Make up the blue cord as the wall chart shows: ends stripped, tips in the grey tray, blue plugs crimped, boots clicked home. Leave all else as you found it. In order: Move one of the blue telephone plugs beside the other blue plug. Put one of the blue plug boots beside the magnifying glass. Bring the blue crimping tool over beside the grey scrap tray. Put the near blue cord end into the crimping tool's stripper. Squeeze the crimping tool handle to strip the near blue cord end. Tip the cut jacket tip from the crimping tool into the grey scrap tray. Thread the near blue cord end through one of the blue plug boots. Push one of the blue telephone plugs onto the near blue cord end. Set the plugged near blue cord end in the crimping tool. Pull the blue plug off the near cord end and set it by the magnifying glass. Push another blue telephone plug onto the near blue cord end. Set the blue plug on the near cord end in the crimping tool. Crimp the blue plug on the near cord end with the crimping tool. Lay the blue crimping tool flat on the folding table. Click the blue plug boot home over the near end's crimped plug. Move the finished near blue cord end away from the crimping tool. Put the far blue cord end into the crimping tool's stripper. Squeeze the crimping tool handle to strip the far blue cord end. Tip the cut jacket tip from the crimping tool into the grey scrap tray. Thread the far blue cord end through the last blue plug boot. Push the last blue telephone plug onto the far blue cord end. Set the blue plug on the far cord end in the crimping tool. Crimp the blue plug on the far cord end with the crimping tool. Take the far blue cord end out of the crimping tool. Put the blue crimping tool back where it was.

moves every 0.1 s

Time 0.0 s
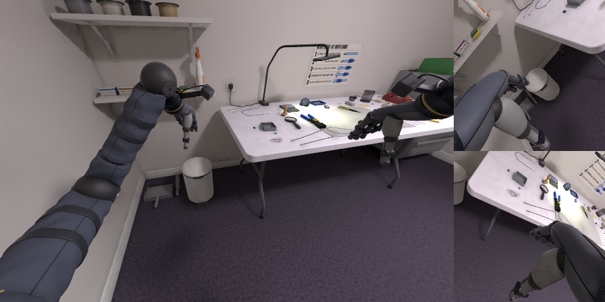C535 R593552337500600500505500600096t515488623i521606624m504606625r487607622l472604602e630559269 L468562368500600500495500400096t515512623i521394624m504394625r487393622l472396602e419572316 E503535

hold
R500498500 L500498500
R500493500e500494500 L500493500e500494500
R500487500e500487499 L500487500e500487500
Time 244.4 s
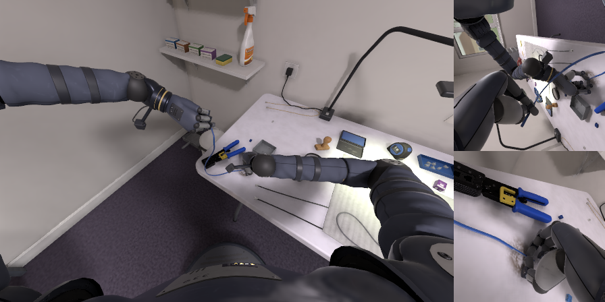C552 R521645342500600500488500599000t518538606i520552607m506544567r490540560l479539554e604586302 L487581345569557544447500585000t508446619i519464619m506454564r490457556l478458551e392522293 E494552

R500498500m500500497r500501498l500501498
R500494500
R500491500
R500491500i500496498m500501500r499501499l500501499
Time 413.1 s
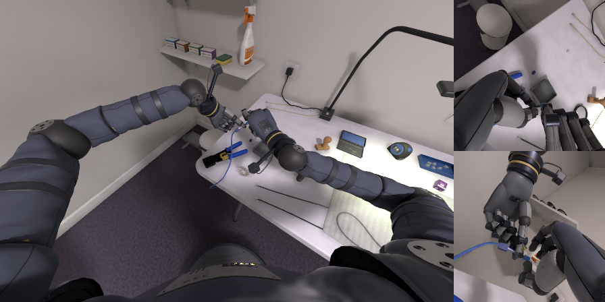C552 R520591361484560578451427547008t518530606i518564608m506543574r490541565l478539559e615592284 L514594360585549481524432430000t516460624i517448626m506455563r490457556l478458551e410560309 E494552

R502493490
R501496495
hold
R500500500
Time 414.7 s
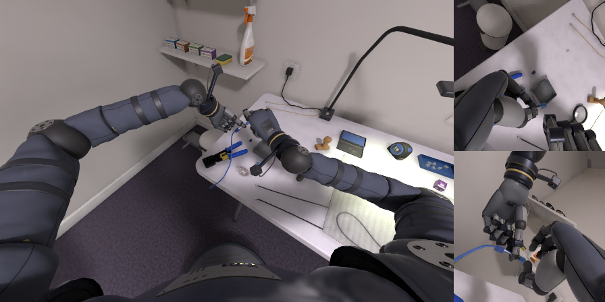C552 R520590358484561578451427547008t518530606i518564608m506543574r490540566l478539560e616591284 L514594360585549481524432430000t516460624i517448626m506455563r490457556l478458551e410560309 E494552

hold
hold
hold
hold
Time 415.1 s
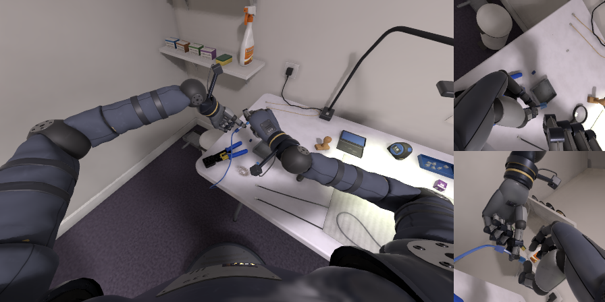C552 R520590358484560578451427547008t518530606i518564608m506543574r490540566l478539560e616591284 L514594360585549481524432430000t516460624i517448626m506455563r490457556l478458551e410560309 E494552

R505501505499498498500 L495499498504504505500
R510503511498495496500 L490498497508509510500
R512504514498494495500 L489498497510510512500
R510505514497494495500 L489499496510510512500
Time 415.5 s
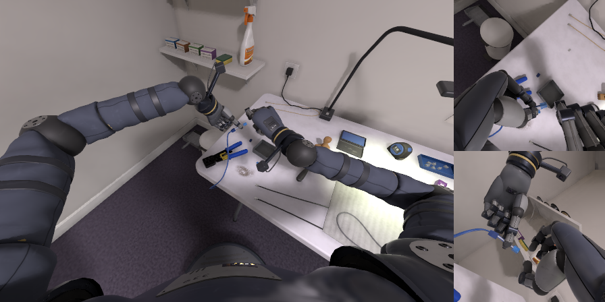C552 R524591362483563576445430545008t518530606i518564608m506543574r490540566l478539560e620585283 L510594359577560479524442422000t516460624i517448626m506455563r490457556l478458551e409557309 E494552

R506506515497494496500 L488499496510510512500
R504507516498495496500 L488500496510510512500
R501508515498495496500 L489501496510509512500
R499508515497494495500 L490501495510509512500
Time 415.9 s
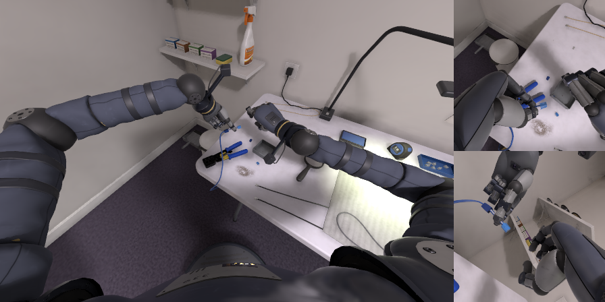C552 R525594369481567572437436543008t518530606i518564608m506543574r490540566l478539560e621580286 L505595357561576479520459411000t516460624i517448626m506455563r490457556l478458551e407552309 E494552

R496509514497494495500 L490502495510510512500
R494510513498494496500 L490503496509510512500
R492510512498494496500 L490504496509510512500
R491510511497495495500 L490504496510510512500e499489499
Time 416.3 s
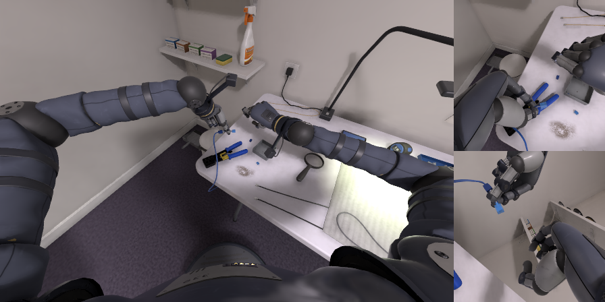C552 R523599375479571567429442539008t518530606i518564608m506543574r490540566l478539560e619577291 L499597355543589483512476404000t516460624i517448626m506455563r490457556l478458551e406548308 E494552

R490510510497495495500 L490505495510510512500
R488510509498494495500 L491505495510509512500
R488510509498494495500 L491506495510509512500
R488509509497494496500 L492506495510510512500
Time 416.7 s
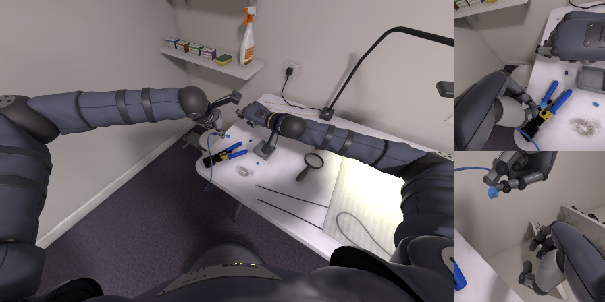C552 R518604379480575563421449535008t518530606i518564608m506543574r490540566l478539560e615572298 L495600354524597493501492400000t516460624i517448626m506455563r489457556l478458551e406545308 E494552

R487510508497495496500 L491507495509510512500
R486510506497495495500 L492508495510510512500
R486510505497494495500 L492508496510509512500
R486510506498494495500 L492509495510509512500
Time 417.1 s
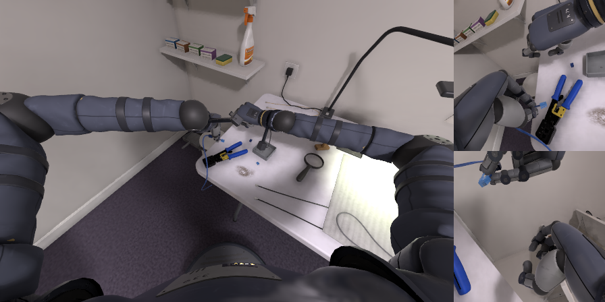C552 R512608382480579558415456530008t518530606i518564608m506543574r490540566l478539560e609566306 L490603352506600505486506401000t516460624i517448626m506455563r490457556l478458551e405544308 E494552

R486511505498494495500 L493509495510510512500e501495500
R486511504497494495500 L493510495509510512500e501495500
R485510504497494495500e482476517 L494510496509510512500t500492497e502498501
R485510504497494495500e478474518 L494511496510510512500e504500502
